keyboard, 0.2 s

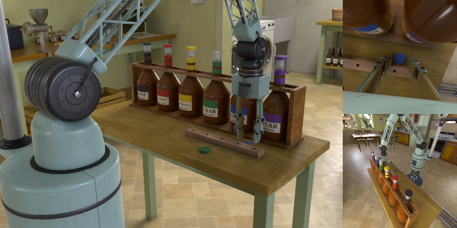R 286 536 1330, 0 100 0, 74 0 -67, 59. Camera 586, -1 32 95, 100 3 0

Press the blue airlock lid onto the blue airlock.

> a1 f13 s1
